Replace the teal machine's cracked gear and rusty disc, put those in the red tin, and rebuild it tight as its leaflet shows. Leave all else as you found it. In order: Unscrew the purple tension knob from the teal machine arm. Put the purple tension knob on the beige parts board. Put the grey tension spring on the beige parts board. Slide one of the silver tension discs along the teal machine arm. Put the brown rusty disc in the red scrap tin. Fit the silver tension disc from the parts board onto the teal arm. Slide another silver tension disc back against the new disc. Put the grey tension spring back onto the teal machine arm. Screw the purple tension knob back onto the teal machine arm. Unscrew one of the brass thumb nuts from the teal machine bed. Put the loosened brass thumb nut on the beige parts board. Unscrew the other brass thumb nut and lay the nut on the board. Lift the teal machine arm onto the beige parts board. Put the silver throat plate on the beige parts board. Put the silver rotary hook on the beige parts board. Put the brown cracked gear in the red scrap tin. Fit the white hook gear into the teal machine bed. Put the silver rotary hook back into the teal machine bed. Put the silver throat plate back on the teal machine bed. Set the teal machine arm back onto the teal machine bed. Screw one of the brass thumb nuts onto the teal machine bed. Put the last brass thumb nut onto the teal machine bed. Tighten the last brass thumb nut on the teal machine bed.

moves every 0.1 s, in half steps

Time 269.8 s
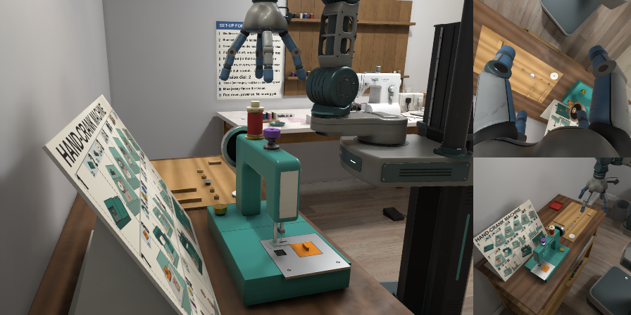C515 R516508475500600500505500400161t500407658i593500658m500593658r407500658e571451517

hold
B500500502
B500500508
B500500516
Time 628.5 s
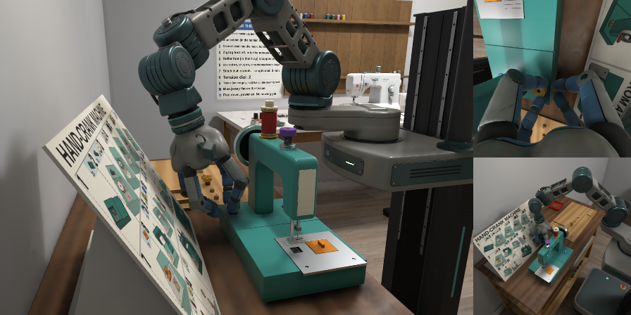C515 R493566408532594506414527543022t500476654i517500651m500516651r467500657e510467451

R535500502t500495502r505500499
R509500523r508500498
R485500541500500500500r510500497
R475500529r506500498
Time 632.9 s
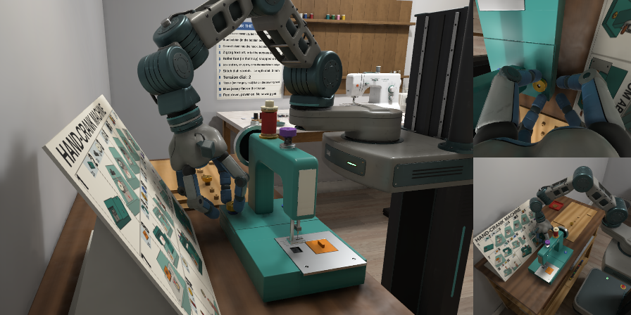C515 R491566410533594506414527542040t500464658i524500654m500523653r471500656e509466452

R509500461t500515495
R523500478t500509497m500501500
R528500492t500499501i501500501m500502501r502500500
R525500492t500495502
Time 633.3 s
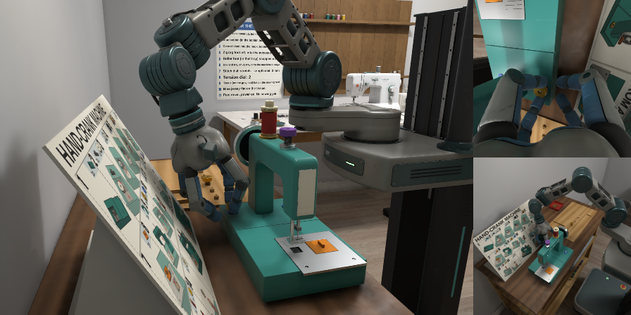C515 R494566408533594506414527543031t500474655i524500654m500524653r465500658e510466450

R517500489r506500499
R507500489r510500498
Rr513500497
R501500492r514500496
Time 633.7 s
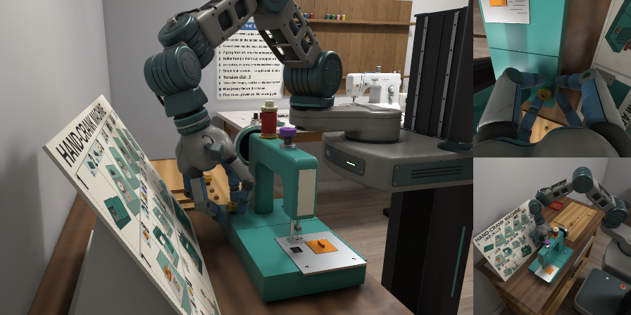C515 R495566407533594507414527543035t500471656i525500655m500524654r462500659e511466449

R499500493r516500495
R505500496r518500494
R516500500r520500493
R512500514r520500493
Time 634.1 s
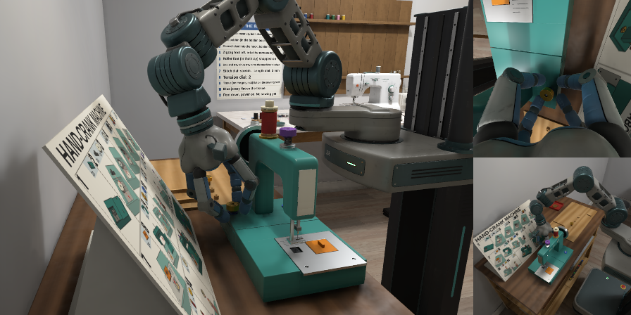C515 R497566408532594506414527543035t500470656i526500655m500524654r467500657e512465450

R494500536r518500493e500494534
R481500537
R476498518i496500498
R473500496i499500499r494500503
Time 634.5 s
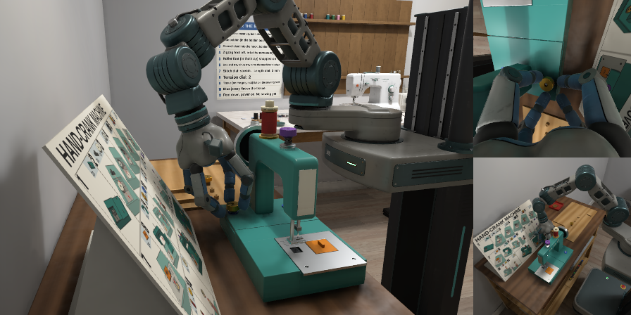C515 R494566413532594506413527542042t500463658i525500655m500524654r483500651e511465454

R469500492t500508498r489500504
R478500480t500511497r489500504
R498500460t500515496
R513500463t500514496
